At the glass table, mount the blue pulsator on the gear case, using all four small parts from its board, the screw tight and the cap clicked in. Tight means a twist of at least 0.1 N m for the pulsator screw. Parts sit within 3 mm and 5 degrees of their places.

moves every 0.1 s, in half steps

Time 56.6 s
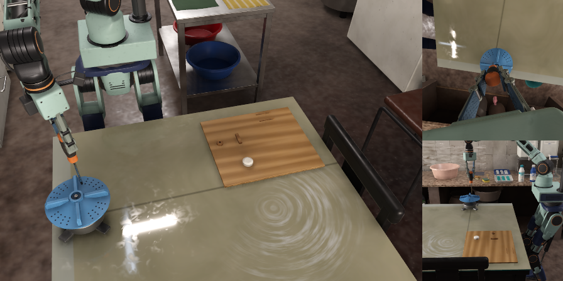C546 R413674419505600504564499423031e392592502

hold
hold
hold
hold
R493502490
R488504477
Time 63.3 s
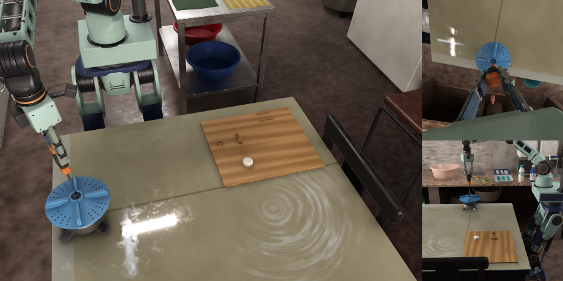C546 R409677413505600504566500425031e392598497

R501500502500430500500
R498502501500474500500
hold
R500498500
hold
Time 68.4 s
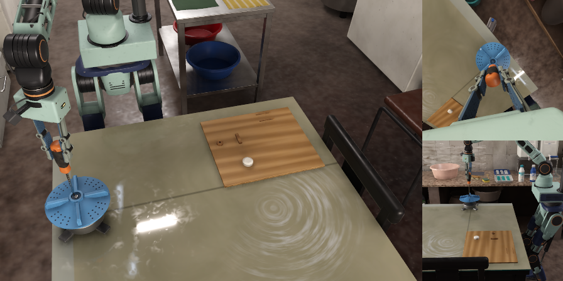C546 R409676413498600495402499521031e409589503

R502500499500386500500
R500500500499386498500
R502500499499382498500
R500500500498382501500
R501500502498386501500
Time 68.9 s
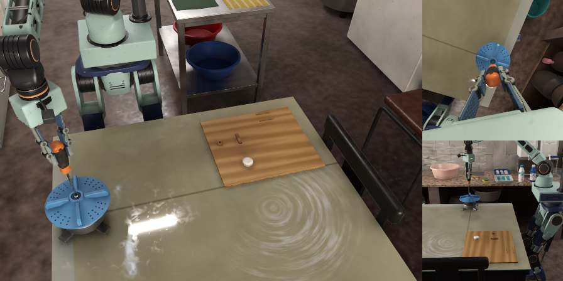C546 R409676413504600496444499417031e399590502

R501498502500382500500
R500500500500382500500
R500500500498384501500
R501500502498384501500
R502498504500384500500
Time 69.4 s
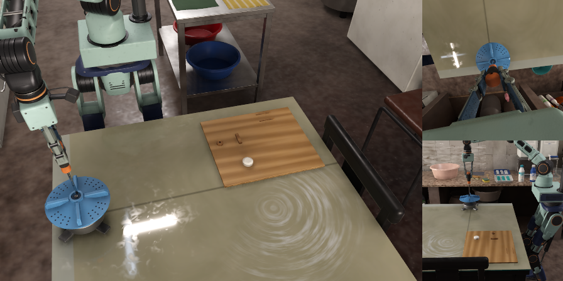C546 R410676413505600502549499413031e394596498

R499500503500384500500
R498502501499392498500
R500500500499434498500
R500500500500476500500
hold
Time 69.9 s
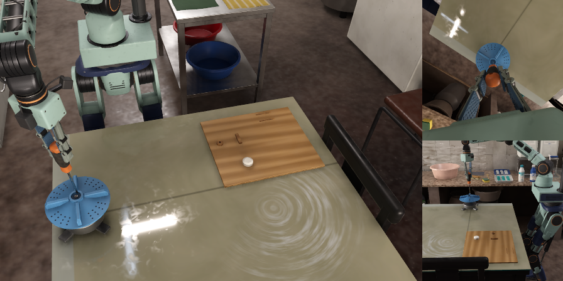C546 R410676413503600505591499459031e392600496

hold
hold
R500512500
R500522500
R498518501500510500500
R500506500500526500500
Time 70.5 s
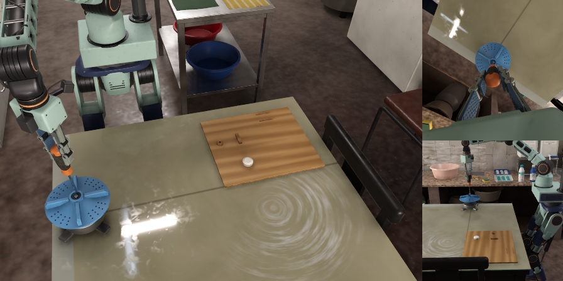C546 R409679413503600505590499456031e392600496

R500504500500560500500
R501504497500594500500
R501504497501612502500
R501506497501616502500e509482511
R501506497501614502500
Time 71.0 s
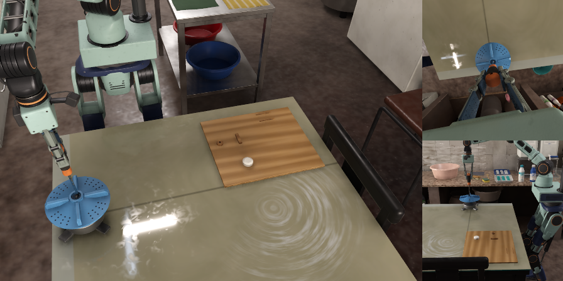C546 R410679413506600501528499404031e394596498

R499506498500616500500
R499506498502616499500
R499506498502614499500
R499506498503616501500
R500506500501614502500
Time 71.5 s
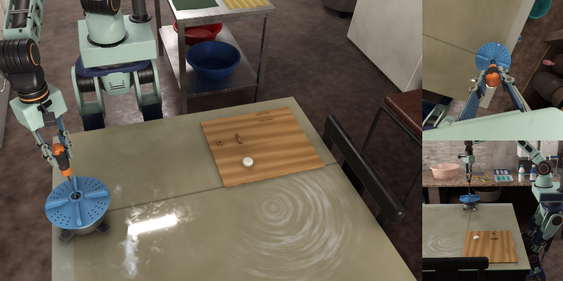C546 R409679413505600496437500422031e400591501

R500506500501616502500
R500506500502614499500
R499506498502614499500
R500506500503616501500
R501508502501616502500
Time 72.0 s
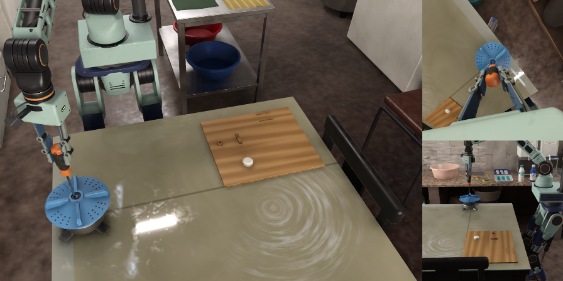C546 R409678413498600495404500529031e409589502

R501508502500616500500
R499508503500616500500
R500508500502618499500
R501508502502616499500
R503508501503616501500
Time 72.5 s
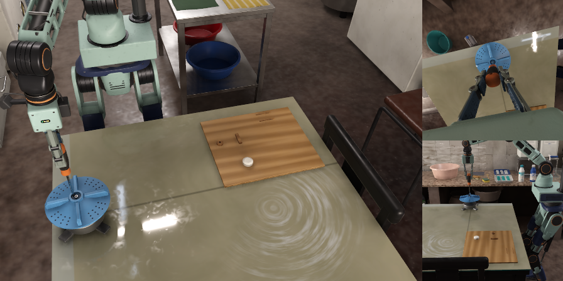C546 R408678413495600499480500598031e417592500

R503508503501616502500
R503508503501608502500
R501508502500566500500
R500508500502524499500
hold
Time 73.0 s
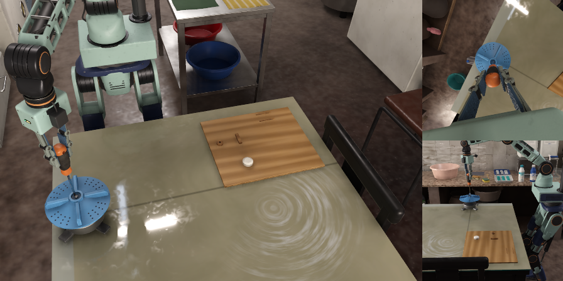C546 R409678413495600503550500586031e420596497

hold
R501498502500500500500
R500490500500492500500
R500488500500452500500
R499494498500408500500
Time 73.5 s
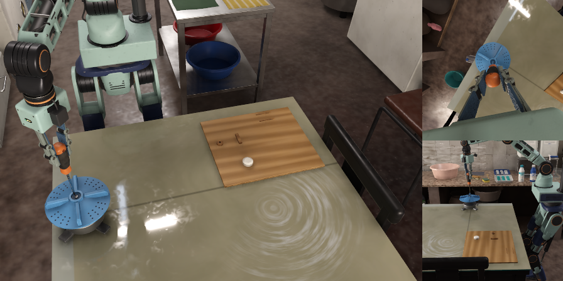C546 R409677413495600503537499593031e420594498

R499498498500388500500
R499498498500384500500
R500498500500384500500
R502498499499386498500e466482513
R502500499499386498500
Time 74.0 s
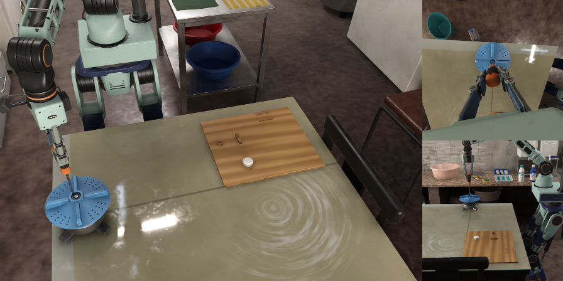C546 R409677413495600497436499577031e414590501

R499500498498382501500
R501498497498382501500
R502498499500384500500
R500498500500386500500
R500500500500382500500
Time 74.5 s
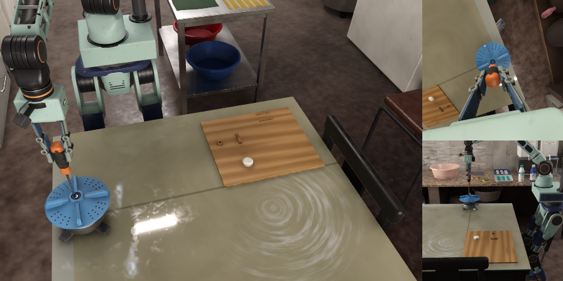C546 R409677413500600494402499479031e405588503

R502500499500382500500
R502500499499384498500
R501500502499382498500
R501500502498384501500
R501500502498386501500
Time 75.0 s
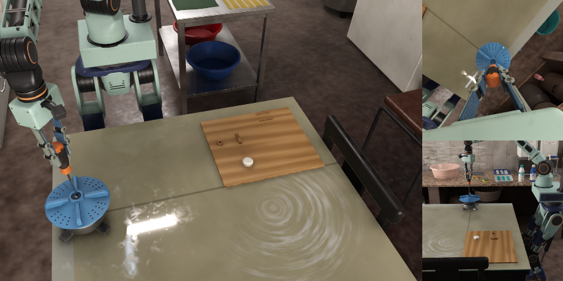C546 R409677413506600498474499403031e397592500

R501500502498382501500
R501500502500382500500
R500500500500384500500
R501500502500384500500
R499500503498392501500
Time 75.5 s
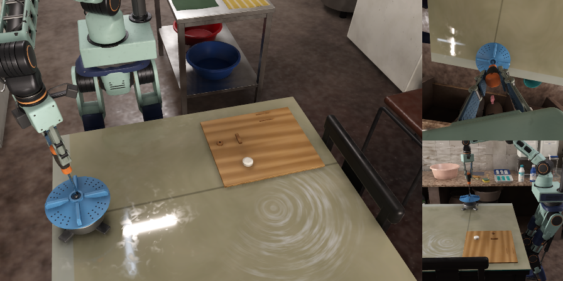C546 R410677413504600504574500433031e393598497

R498498501498432501500
R500500500500476500500
hold
hold
hold
R501500502
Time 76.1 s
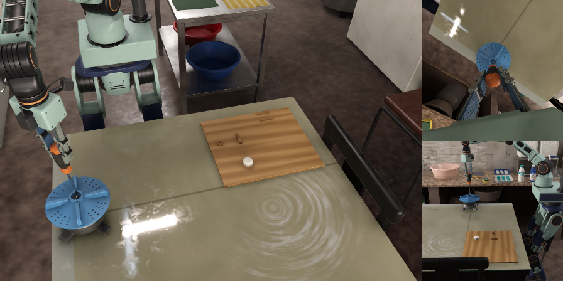C546 R409677413503600505591500458031e393599496

R501502502
R501508502
R501514502e491506500
R500512500500508500500
R499504498500524500500
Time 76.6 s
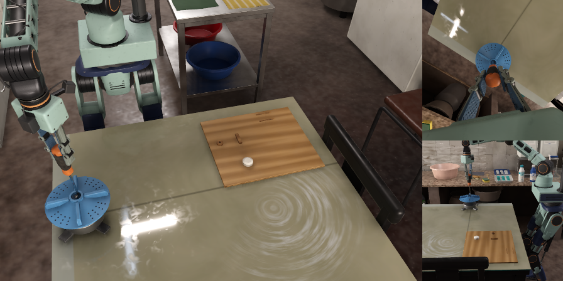C546 R410679414503600505590500456031e392600496

R499500498500562500500
R501500497498596501500
R501500497498610501500
R501500497498612501500
R500500496500614500500
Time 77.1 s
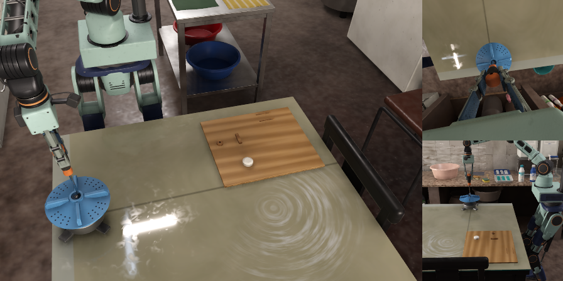C546 R410679414506600502527500404031e394596498

R500500496498614501500
R500500496498614501500
R498500495498612501500
R498500495498614501500
R497502497497614503500
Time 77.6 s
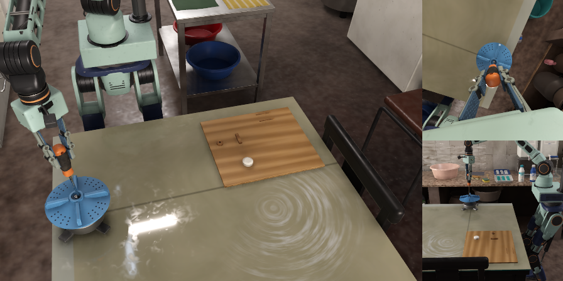C546 R410679413506600496437501423031e400590501

R499502503502614504500
R498502501503614503500
R496502502503614503500
R496502502503614503500
R495502504503616503500
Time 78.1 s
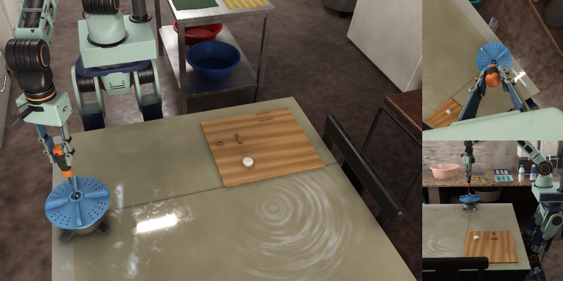C546 R410679413499600493402501519031e410589502

R495502504503614503500
R496504506503614503500
R498504505504614505500
R498504505506612504500
R502504505504614500500
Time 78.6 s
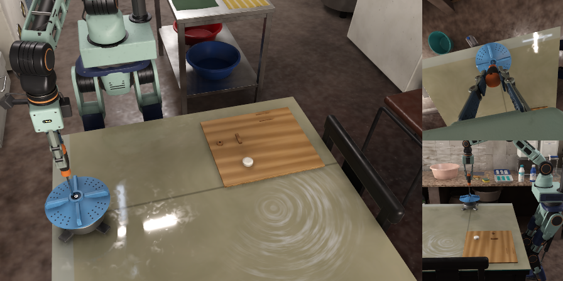C546 R409679413494600498480500598031e418592500

R502504505502616499500e512520484
R504504505502606499500
R503504503504566498500
R503504503504522498500
R502504505504504498500
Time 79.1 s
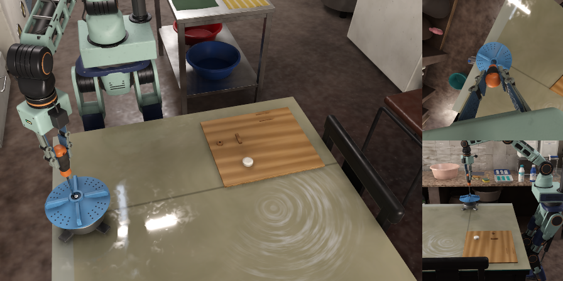C546 R409679413494600502550502586031e421595498

hold
R503502503
R503496503
R503490503505490498500
R502488504504450498500
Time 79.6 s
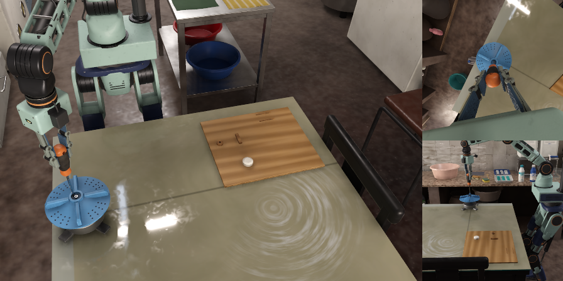C546 R409678413494600503549500587031e420595498

R500494500502408499500
R497498499500388500500
R499500498500384500500
R499498498499384498500
R502498499499384498500
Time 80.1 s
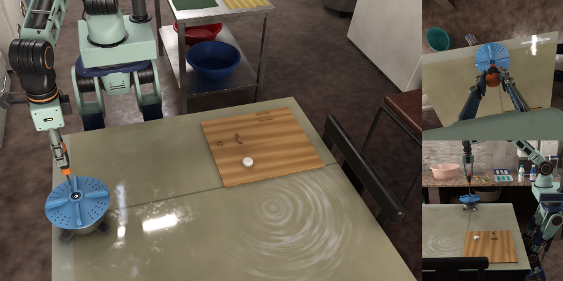C546 R409678413494600499464499593031e415591501

R502498499500384500500
R501498497500384500500
R500500500500386500500
R500500500500384500500
R502498499498382501500
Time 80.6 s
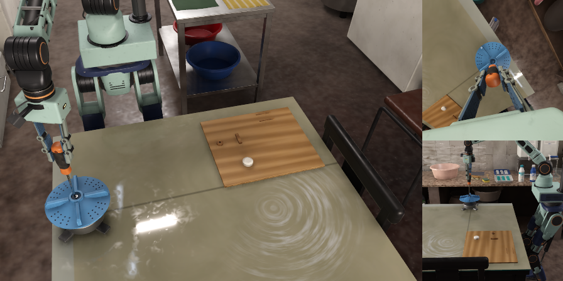C546 R409677413499600494400499501031e407589503

R502500499499382498500
R500500500499386498500
R500500500500384500500
R502498499498382501500
R500498500498384501500
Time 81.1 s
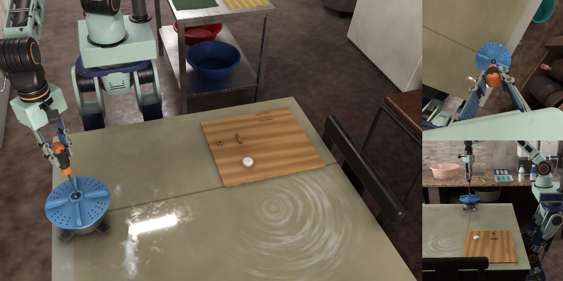C546 R410677413505600497454499411031e399591501

R499500503500384500500
R501500502500382500500
R501500502498386501500
R501500502497384499500
R499500503500382500500
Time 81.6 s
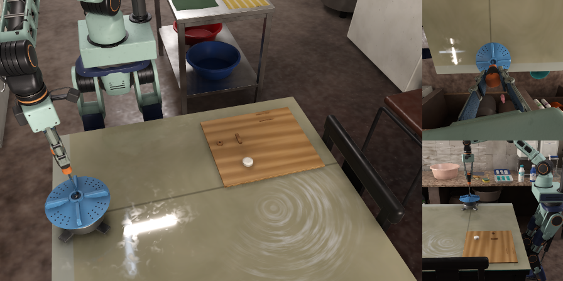C546 R410677413505600503557499418031e394596498

R498500501500390500500e485522487
R500500500500434500500
R500500500499476498500
R500500500500496500500
hold
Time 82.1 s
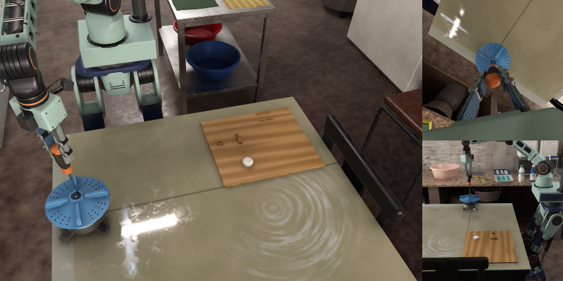C546 R410677413503600505591499458031e392600496

hold
hold
R498500501
R498502501
R498510501
R498516501
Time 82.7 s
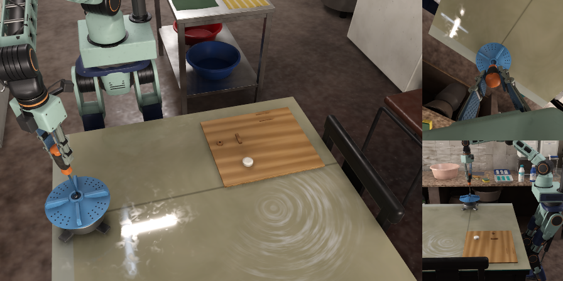C546 R409679414503600506591500458031e392600496

R499512498498508501500
R499504498498524501500
R500506496500562500500
R500506496500596500500
R503506497498612501500
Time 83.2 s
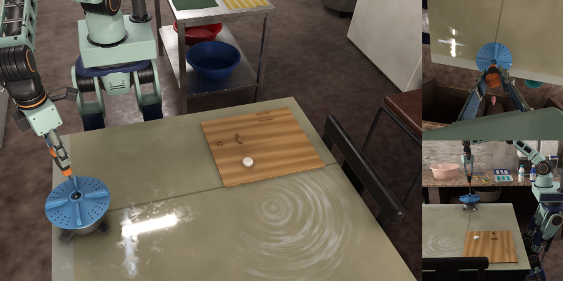C546 R409679414505600505566500425031e393599496

R503506497498616501500
R501506493498616501500
R501506493498618501500
R499506494498616501500
R498506495496616502500
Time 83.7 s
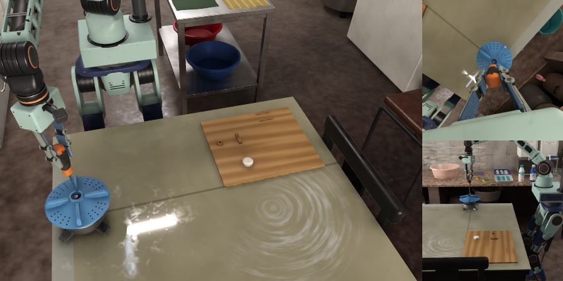C546 R409679413506600498455501411031e398593500

R496506495497616503500
R495506493497616503500
R496508495500616504500
R494508496500614504500
R493508499501616506500
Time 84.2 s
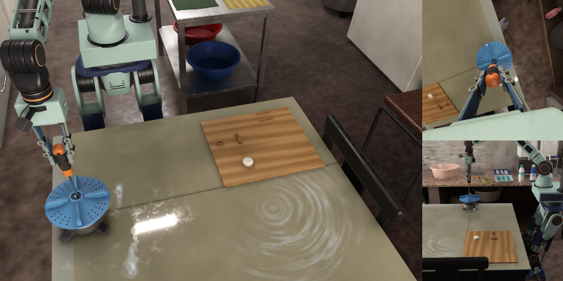C546 R409679413502600494400502497031e406589502

R493508499501616506500
R494508501502616505500
R492508501502616505500
R493508505504616505500e527516488
R493510505506616504500e526520484
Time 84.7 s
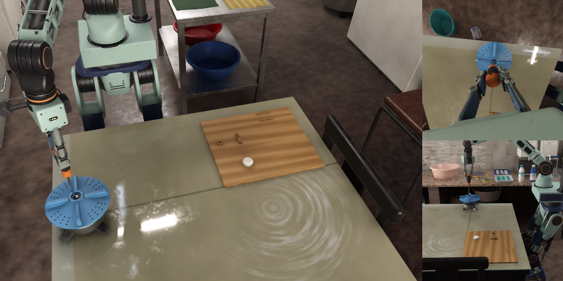C546 R409679413496600496450502587031e414590501

R496510506505614502500e528522483
R498510505505616502500
R499510507507616501500
R501510506507608501500
R501510506507568501500
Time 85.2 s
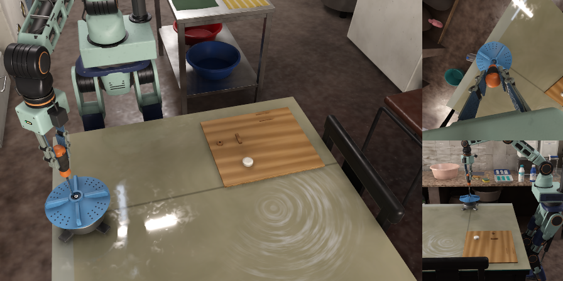C546 R408679413495600501546501589031e420594498

R502510505504524500500
hold
hold
R502498504
R502490504504494500500
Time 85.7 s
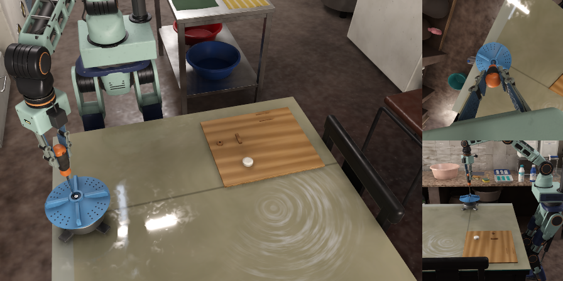C546 R408679413495600502550500587031e421595498

R503488501502452499500
R500494500502408499500
R497498499500388500500
R499498498498386501500
R499498498498386501500
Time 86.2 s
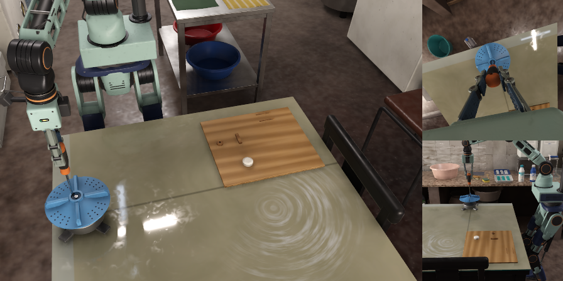C546 R408677413494600498464499593031e417592500

R501498497500382500500
R499500498502384499500
R499498498499386498500
R502498499499384498500
R503500501500384500500
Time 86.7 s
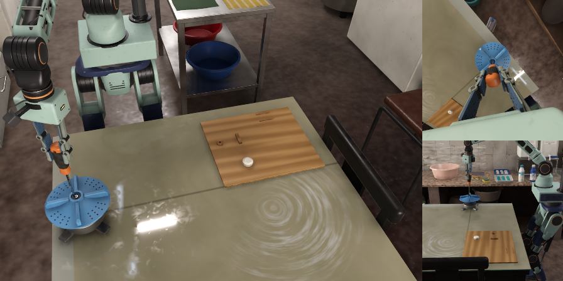C546 R409677413499600494401500511031e409589502

R502500499498384501500
R500500500498384501500
R500498500500384500500
R502500499500384500500
R502500499500384500500
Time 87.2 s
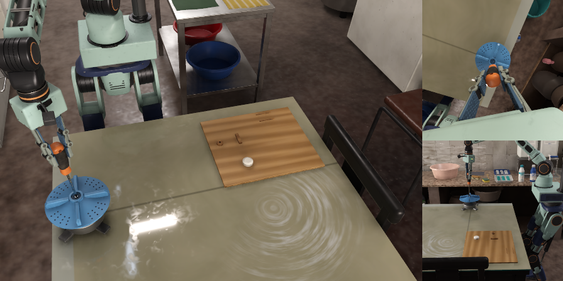C546 R409678413504600496444499417031e401590502

R501498502500384500500
R501500502499382498500
R501500502497384499500
R499500503498384501500e475522487
R501498502498386501500
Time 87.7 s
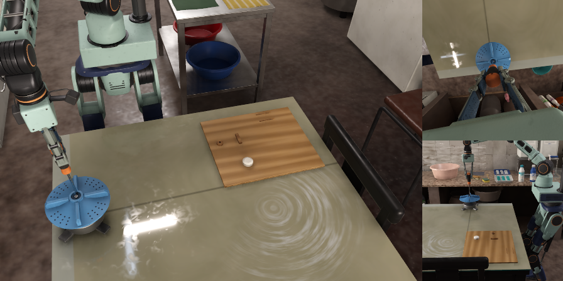C546 R409677413505600501539499408031e394596498

R498502501500386500500
R498500501500392500500
R501500502500432500500
R500500500500476500500
hold
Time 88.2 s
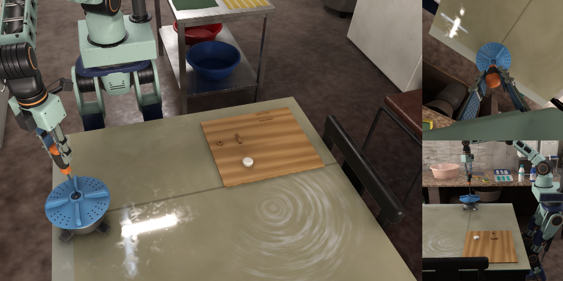C546 R409678413503600505591500458031e392600496

hold
R501498502500500500500
hold
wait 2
R502502499
R504504500
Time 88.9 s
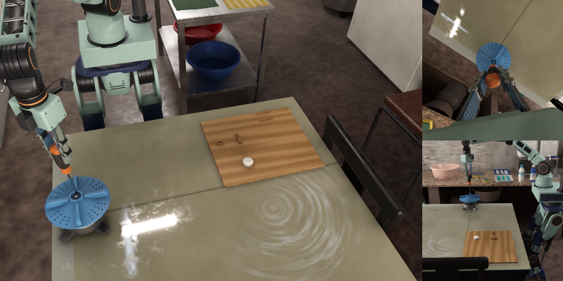C546 R409678413503600505591499458031e392600496

R504510500
R502516499
R500512500500508500500
R499506498498524501500
R499506498500558500500
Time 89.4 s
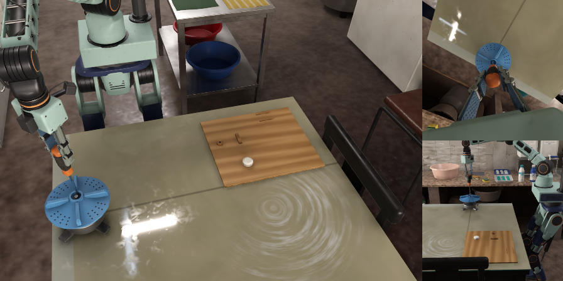C546 R410679414504600505584500446031e392600496

R500506496500592500500
R501506497500608500500
R501508497498612501500
R500508496498610501500
R499508494500610500500
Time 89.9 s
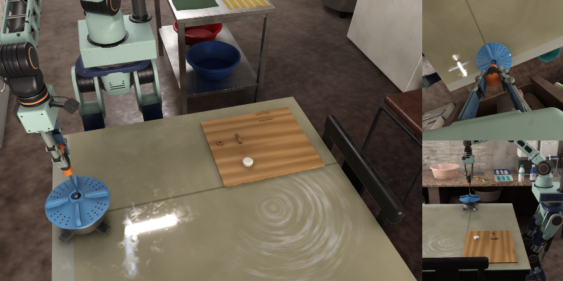C546 R410679414506600500501500400031e396595499

R499508494498612501500
R498508496498610501500
R497508497498612501500
R496508495499612503500
R497508497501612502500
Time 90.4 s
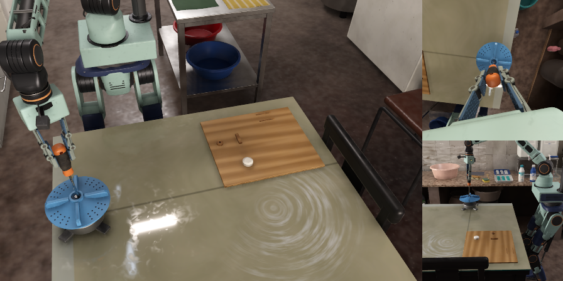C546 R410679413504600495415500447031e402590502

R497508497501610502500
R495510498501612502500
R496510500502612504500
R496510500502610504500
R495510502502612504500
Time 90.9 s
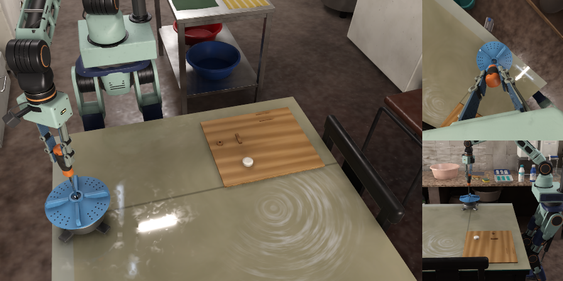C546 R410679413499600494411502545031e411589502

R493510503503612503500
R493510503504612505500
R493510505506610504500
R494512507506610504500
R495512509506612504500
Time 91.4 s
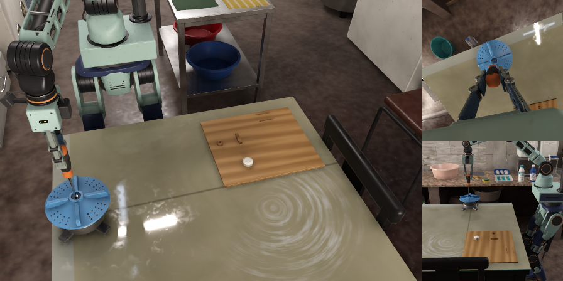C546 R409679412497600497492503600031e418591501

R497512508509610505500
R497512508510590502500
R497512508510564502500
R498512510510534502500
hold
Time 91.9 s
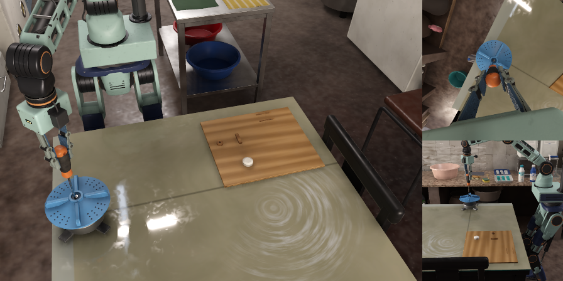C546 R409679412496600500550502586031e422594498

hold
R497512508509502500500
hold
hold
R500512509507526501500
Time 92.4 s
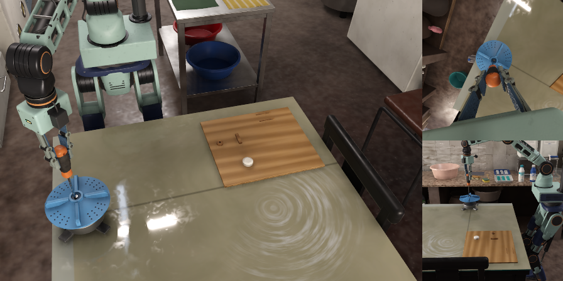C546 R409679413496600500553502585031e422595498

R500510509509552500500
R499510507508570499500
R501512508508580499500
R501512508508586499500
R503512507508584499500
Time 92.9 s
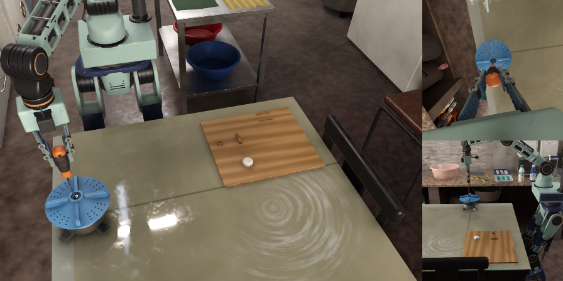C546 R409679413499600502595501531031e424597497

R503512507510566498500
R503512507508548499500
R503512507508524499500
R503512507508508499500
hold
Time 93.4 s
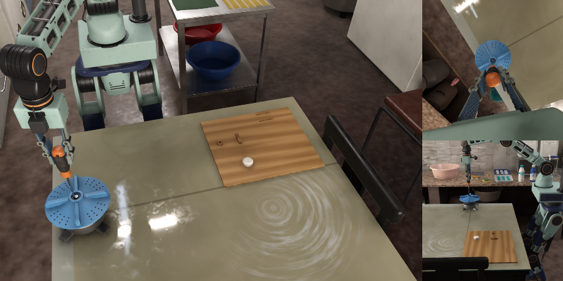C546 R409679413499600503600501503031e425598497

hold
R503500507
R501492508507494497500
R501490506507454497500
R501492506505412498500
R502500504504392498500
